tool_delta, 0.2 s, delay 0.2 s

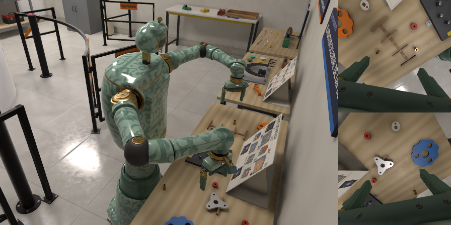R 201 748 685, 0 100 0, -80 0 -60, 110. L 403 745 1314, 0 100 0, -98 0 -22, 110. Base. Camera 968, 2 54 84, 100 -4 0

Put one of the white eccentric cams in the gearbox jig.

R500500500 L500499500 B517493502
